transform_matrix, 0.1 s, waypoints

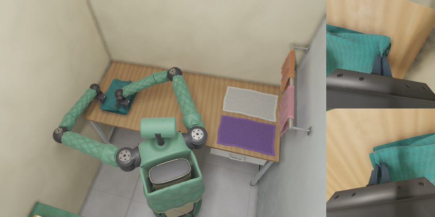R 719 208 888, 0 0 -100, 54 84 0, 7. L 833 396 906, 0 0 -100, 54 84 0, 4. Base. Camera -567 40 2698, 54 -7 -84, -28 -96 -10
right matrix: -0.843 0.537 0.001 0.719 0.537 0.843 0.002 0.208 0.001 0.002 -1.000 0.888; gripper: 0.007
left matrix: -0.843 0.538 -0.002 0.833 0.538 0.843 -0.004 0.396 0.000 -0.004 -1.000 0.906; gripper: 0.004
base: 0.000 0.000 0.000

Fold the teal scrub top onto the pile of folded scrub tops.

right matrix: -0.843 0.538 0.006 0.718 0.538 0.843 -0.003 0.207 -0.006 0.001 -1.000 0.893
left matrix: -0.843 0.538 -0.002 0.834 0.538 0.843 0.001 0.396 0.002 -0.001 -1.000 0.910; gripper: 0.001
